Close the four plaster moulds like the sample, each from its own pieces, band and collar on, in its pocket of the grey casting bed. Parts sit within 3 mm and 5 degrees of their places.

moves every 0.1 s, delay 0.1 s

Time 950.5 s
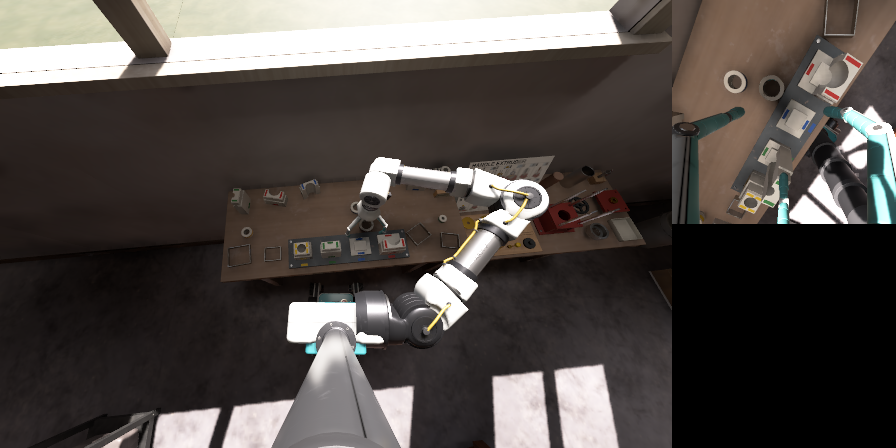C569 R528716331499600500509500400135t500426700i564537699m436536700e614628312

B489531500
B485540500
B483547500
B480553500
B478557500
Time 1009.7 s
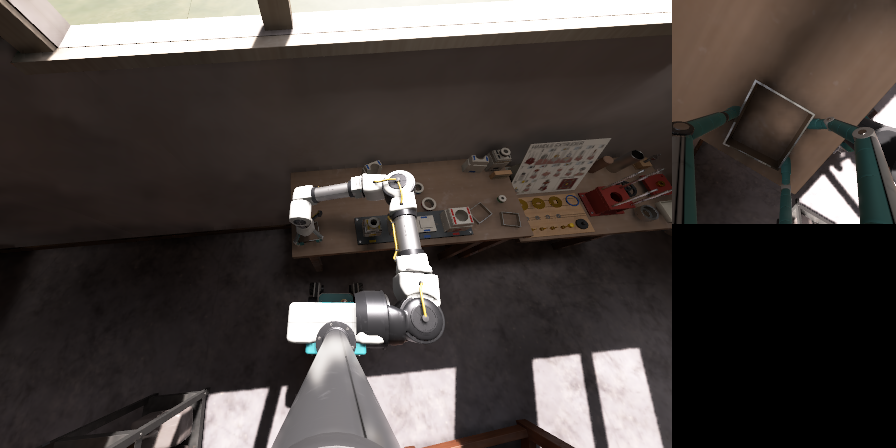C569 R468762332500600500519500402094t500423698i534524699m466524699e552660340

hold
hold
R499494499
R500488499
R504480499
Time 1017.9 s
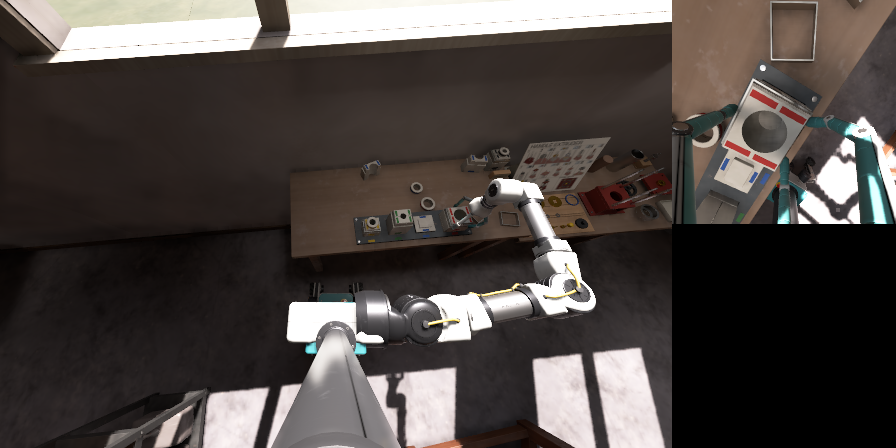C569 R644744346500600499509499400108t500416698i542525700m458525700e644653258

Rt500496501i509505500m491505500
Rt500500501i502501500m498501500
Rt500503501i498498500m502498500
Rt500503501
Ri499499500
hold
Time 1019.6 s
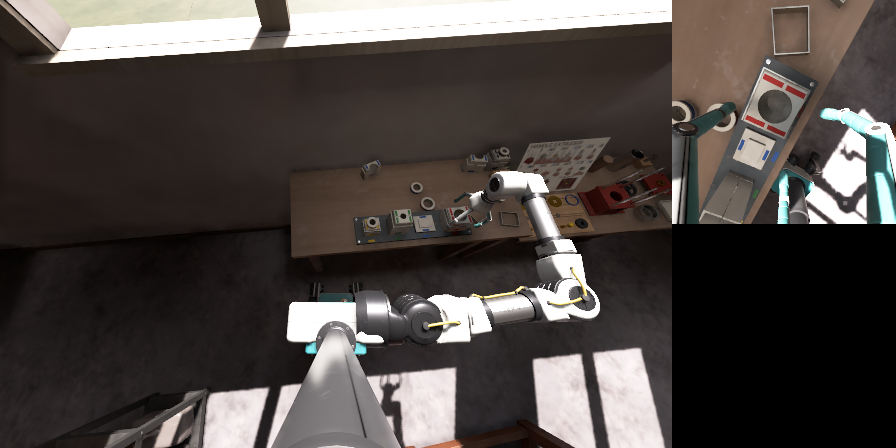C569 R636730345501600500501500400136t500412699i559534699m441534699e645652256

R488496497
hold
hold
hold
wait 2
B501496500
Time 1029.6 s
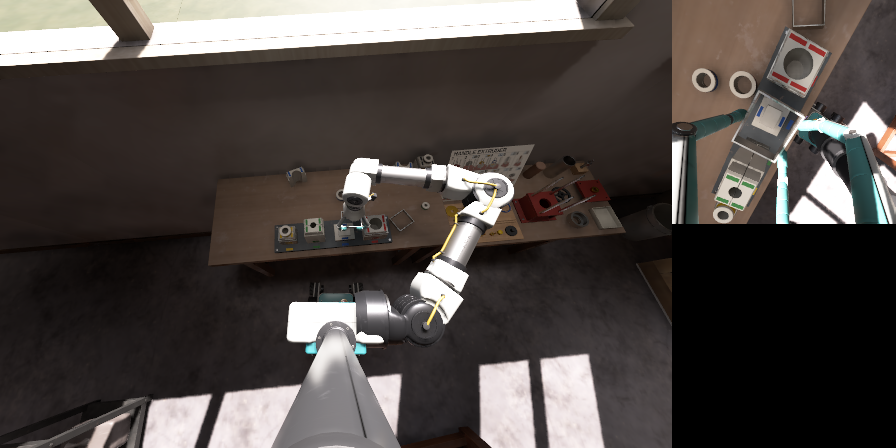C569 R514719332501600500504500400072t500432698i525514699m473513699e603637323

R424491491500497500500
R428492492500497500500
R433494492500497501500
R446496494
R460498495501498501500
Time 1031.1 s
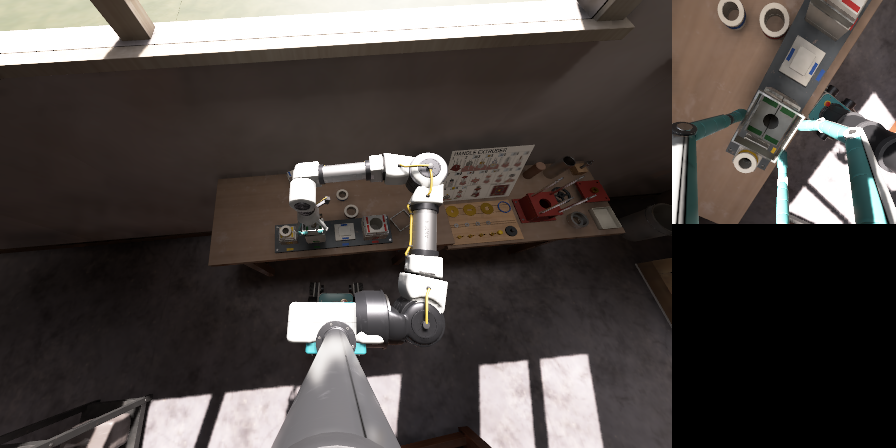C569 R477721329500600500510500400072t500432698i525514699m473513699e564636338

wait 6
R498499499
hold
hold
hold
R499500499
R500501499
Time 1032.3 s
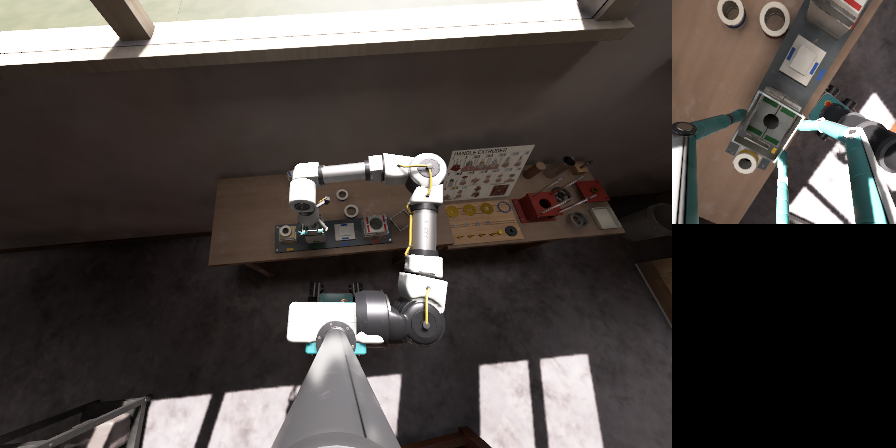C569 R476721329500600500510500400072t500432698i525514699m473513699e563636338

R501503499499499500500
R501505499
R501506499
R500506499
R499506499
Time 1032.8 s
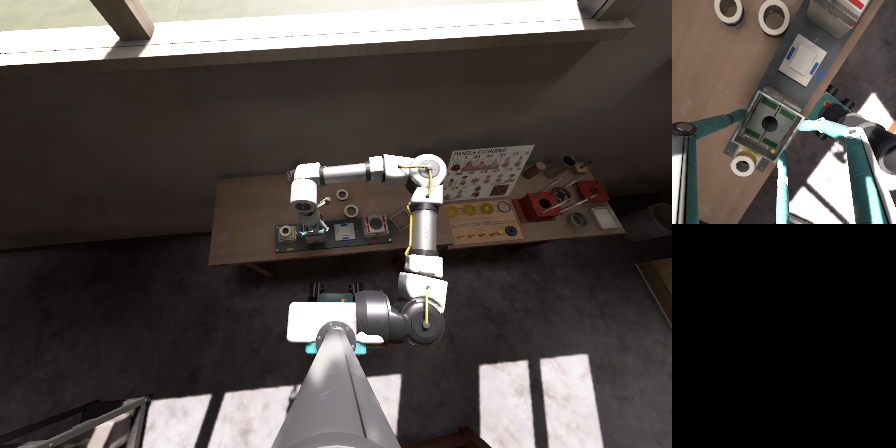C569 R477723329500600499511499401072t500432698i525514699m473513699e564638338

R499506499
R499507499
R499507498
R499507498
R499506499
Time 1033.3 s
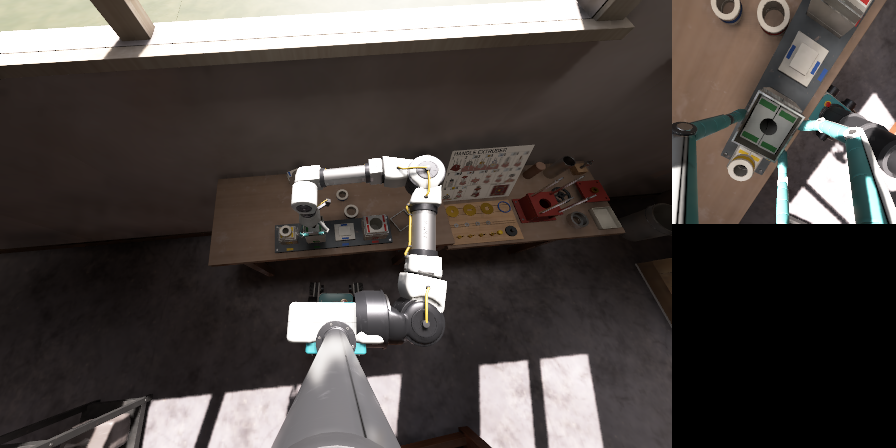C569 R477726329500600499511499401072t500432698i525514699m473513699e564640339

R499506499
R499506499
R499506499
R498506499
R498506499
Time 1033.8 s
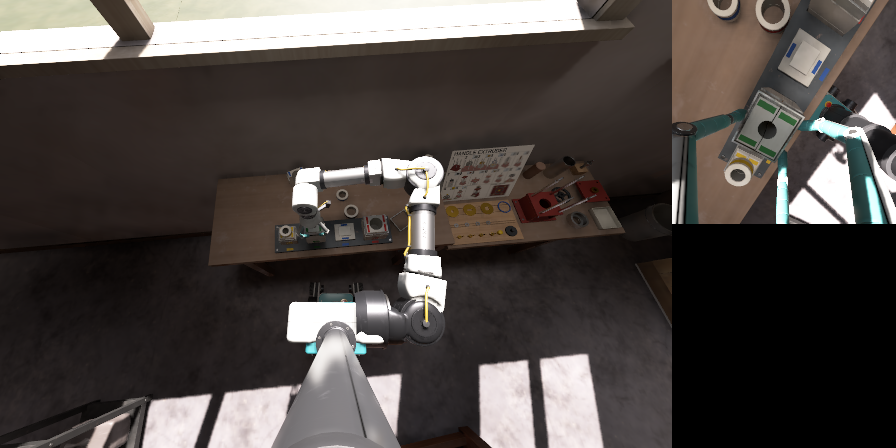C569 R477729329500600499511499401072t500432698i525514699m473513699e564641339

R499506499
R499505499
R499503499
hold
hold
Rt500485499i517510501m482510501
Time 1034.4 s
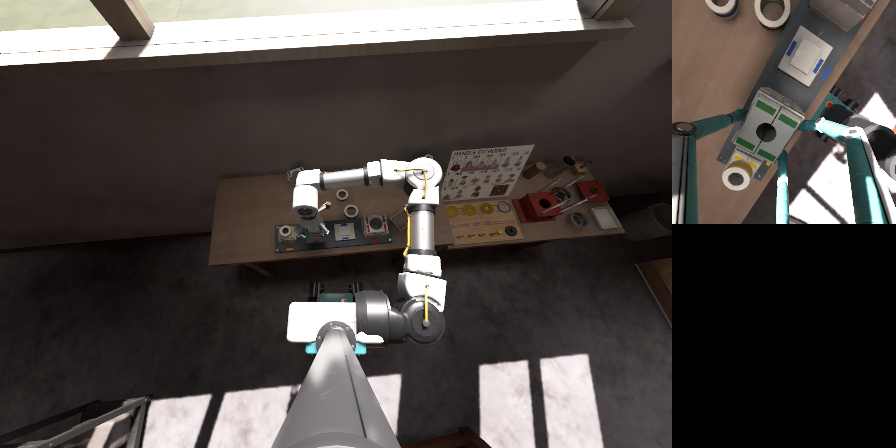C569 R477732329500600499511499401072t500432698i525514699m473513699e563643339

Rt500482498i521512502m479512502
Rt500479496i520512501m480512501
R499500499t500498500i517511499m486510499
Rt500509503i506505499m496504499
Rt500512503i500501499m501501499
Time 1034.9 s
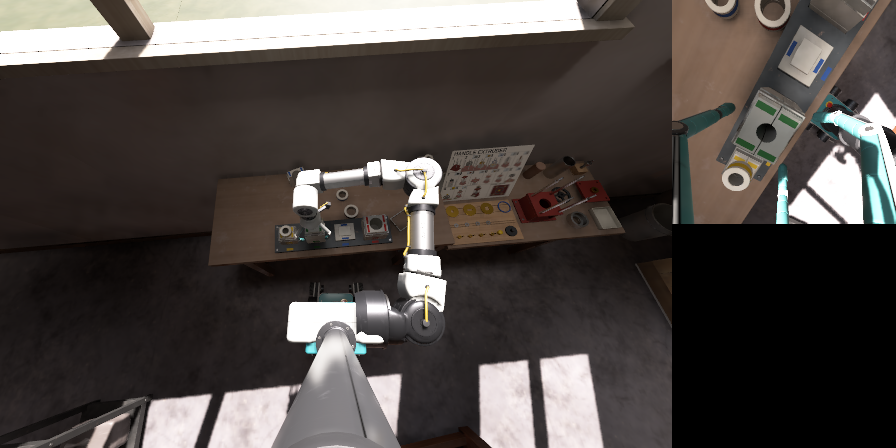C569 R477732329500600499511499401123t500415697i552529700m448528700e563643339

Rt500507502i496498500m504499500
Rt500504501
hold
hold
R499492499
R499484499
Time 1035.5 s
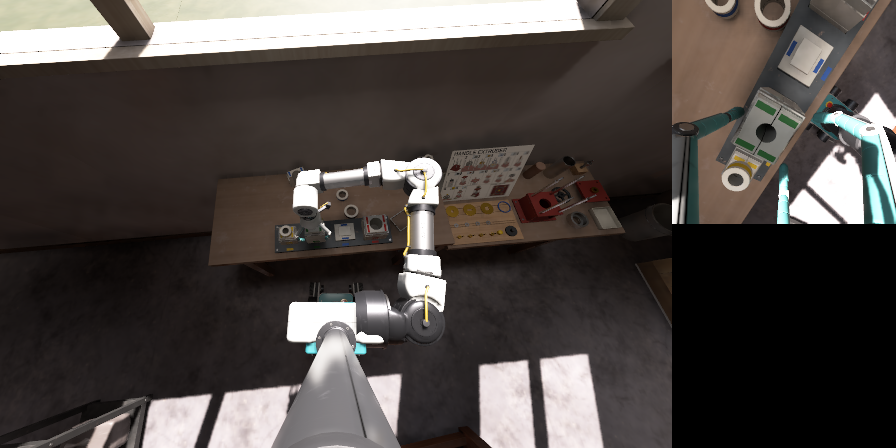C569 R477732329500600499511499401112t500426700i549528699m451528700e563643339

R499473499
R499466499
R503465503
R510469508
R521477519
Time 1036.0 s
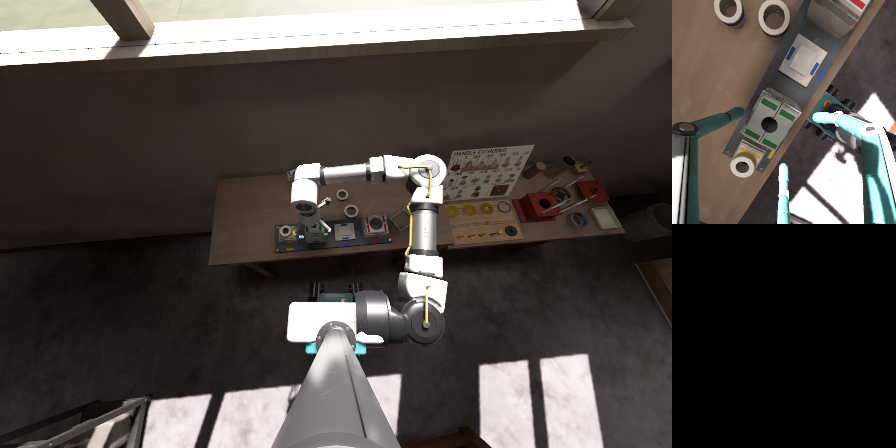C569 R477722329500600499511499401112t500426700i549528699m451528700e565638338

R533487529e536493491
R546497541e547500488
R555506549500501500500
R561515553
R563522554
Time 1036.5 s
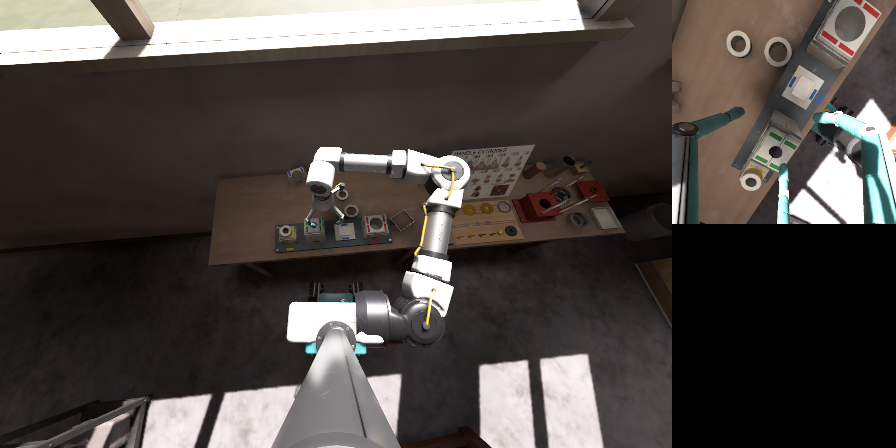C569 R492717342500600499510499401112t500426700i549528699m451528700e580635335

R559529551501500499500
R552535545
R540540535
R528542524
R516543513
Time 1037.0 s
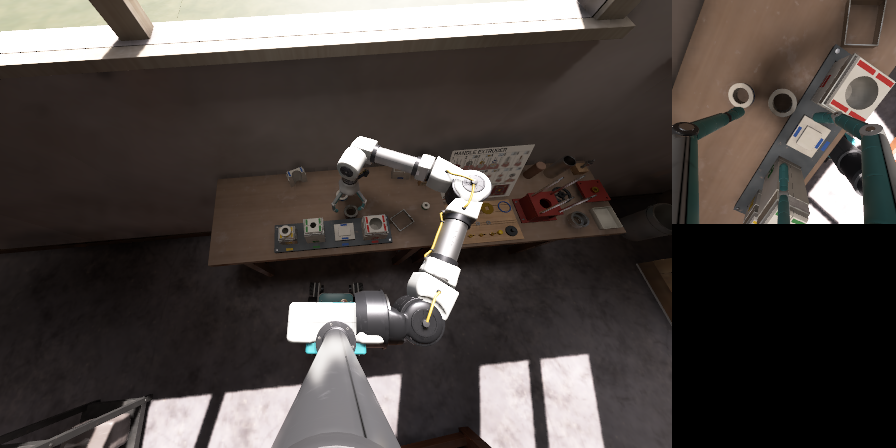C569 R515729363500600499510499401111t500426700i549528699m451528700e595644329

R506542506
R501539501501501500500
R500535500e498515501
R499528498
R499521498
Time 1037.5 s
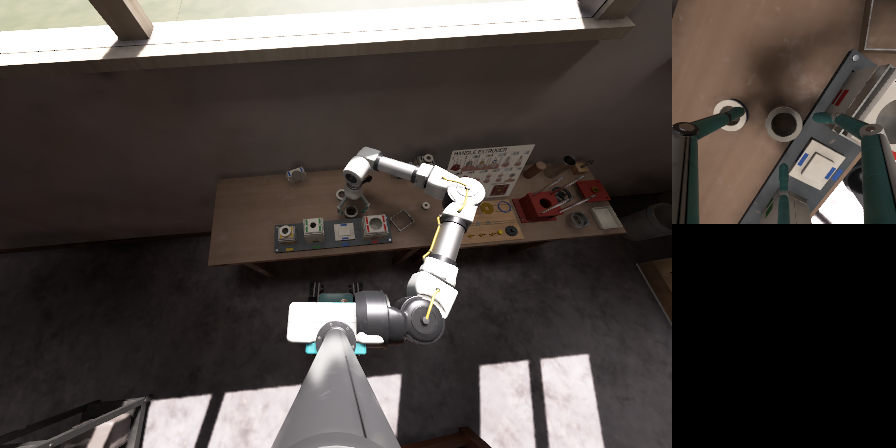C569 R519747366500600499510499400111t500426700i549528699m451528700e596653329

R499513498
hold
hold
hold
hold
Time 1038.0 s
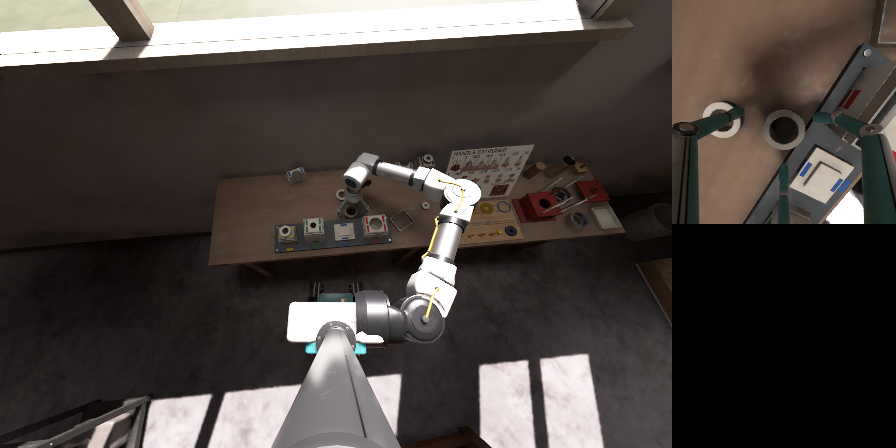C569 R519753366500600499509499400111t500426700i549528699m451528700e595656329

Rt500521501i494496500m506497500
hold
Rt500517500
Rt500507499
Ri499500500
hold
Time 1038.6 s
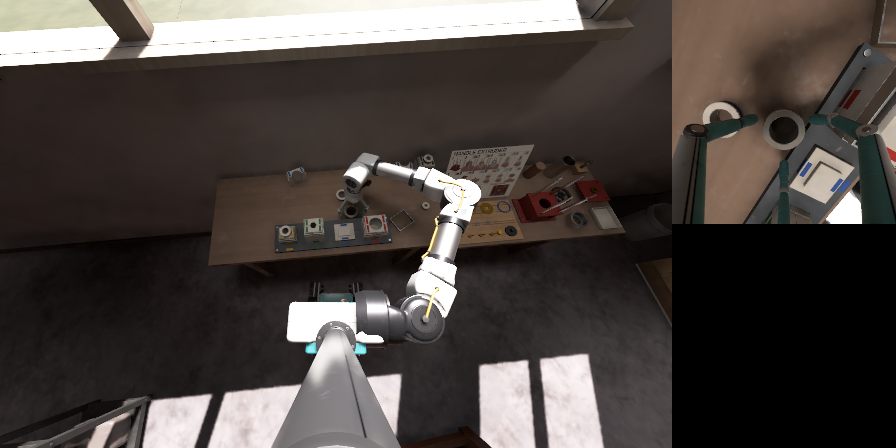C569 R519753366500600499509499400087t500450700i543524699m457525700e596656329

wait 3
R499501499
R499505500
R499512500501499500500
R499517499
R499516499
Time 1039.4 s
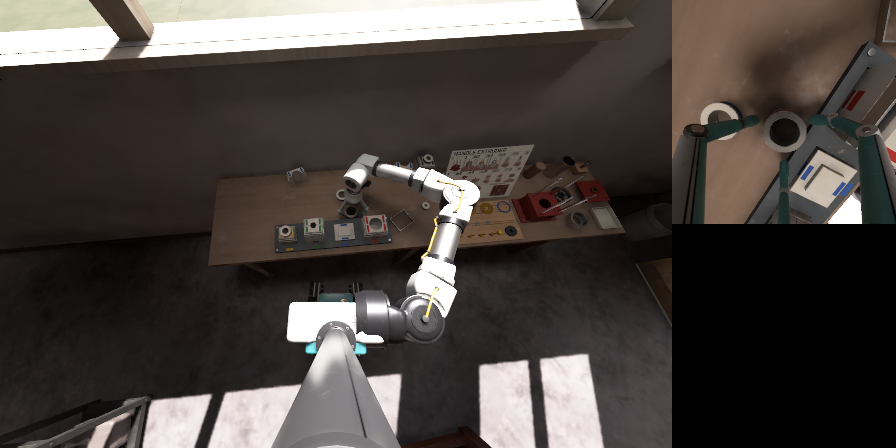C569 R519756367500600500510500400086t500451700i543525699m457525700e595657329

R499512499
R499507499
hold
hold
hold
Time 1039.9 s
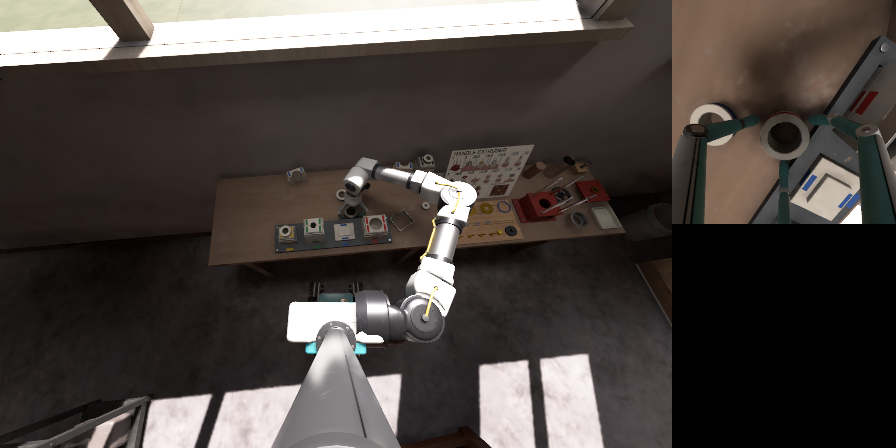C569 R519760367500600500510500401086t500451700i543525699m457525700e595659329

hold
Rt500511500i488493500m512493500
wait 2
Rt500504500i494497500m505497500
Rt500506499i491495499m508496498
Rt500507499i488493499m512494498
Rt500509498i486492498m514493497
Rt500510498i484491496m517491496
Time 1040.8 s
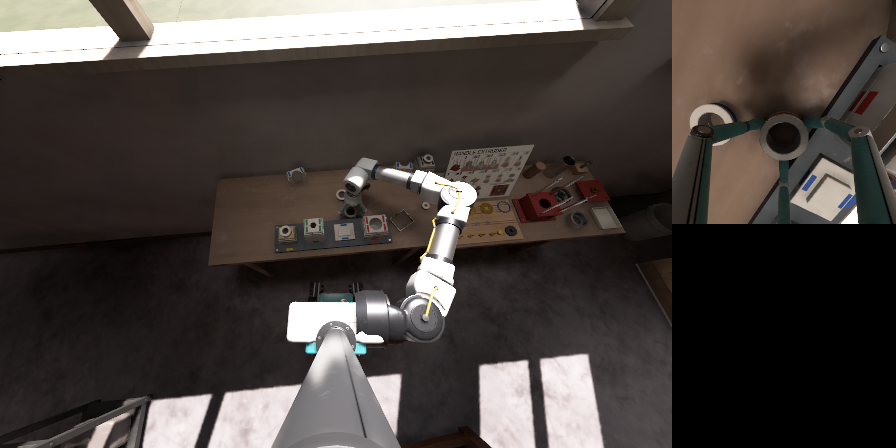C569 R519760367500600500510500401066t500460700i534519700m466519700e595659329

Rt500512498i483490496m519490496
hold
hold
R499492499
R499483499
R499467499
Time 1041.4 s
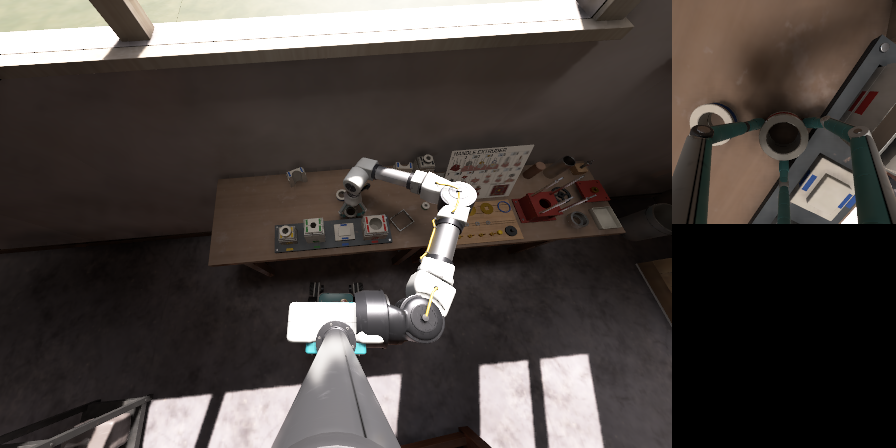C569 R519760367500600500510500401065t500461699i533519700m467519700e595659329

R499454499
R501443497
R504438493
R513435486499500501500
R524436477499500503500e536471474
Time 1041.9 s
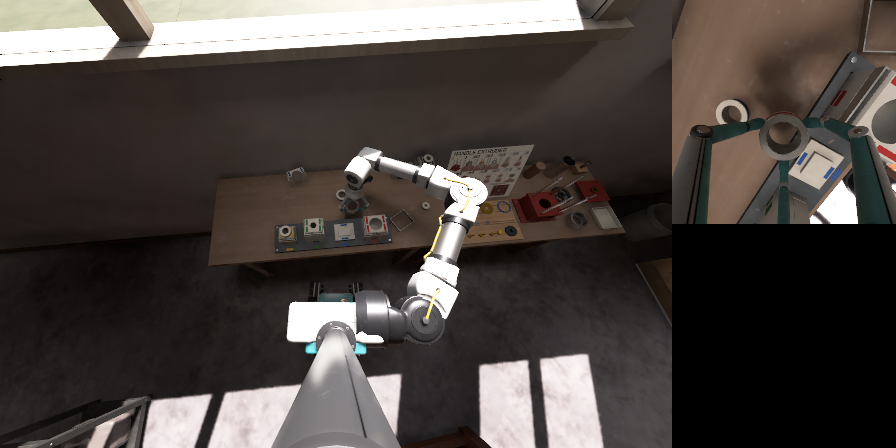C569 R520742366500600501510501401065t500461699i533519700m467519700e598651328

R537443465499500505500
R546453456499500506500
R549467453499500506500
R547480456499500506500
R538492463498500505500
